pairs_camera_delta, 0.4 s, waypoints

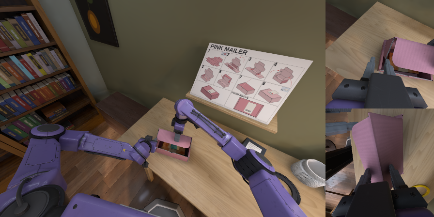R 90 160 661, -5 80 60, 31 -56 77, 54. L -62 191 683, 19 0 98, 97 18 -18, 29. Base. Camera 767, 0 -70 -71

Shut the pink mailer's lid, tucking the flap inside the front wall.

R: position x=-4 y=+33 z=+11 rotation rx=+16.0 ry=+3.2 rz=-4.3 grip=-3 | L: position x=-70 y=-57 z=-6 rotation rx=-28.0 ry=+1.5 rz=+21.1 grip=+12 | base forward=+0 left=+0 turn_left=+0.0
